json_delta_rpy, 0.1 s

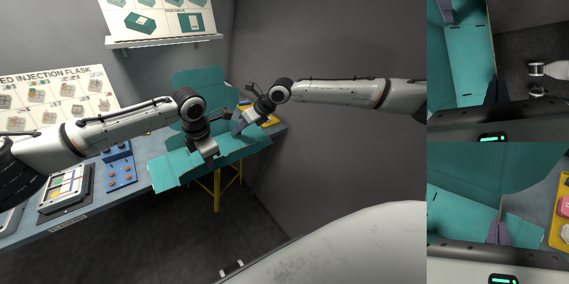R 563 -316 847, 45 22 -87, 33 -94 -6, 2. L 437 -139 847, 5 -20 -98, -99 -10 -3, 3. Base. Head -22 44. Camera 146 -31 1253, 67 -27 -69, -38 -93 0

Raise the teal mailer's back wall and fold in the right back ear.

{"right": {"position": {"x": -0.6, "y": 0.7, "z": -5.3}, "rotation": {"roll": -0.2, "pitch": -1.7, "yaw": -1.5}, "grip": 0.00}, "left": {"position": {"x": -0.5, "y": 0.1, "z": 2.1}, "grip": 0.00}}
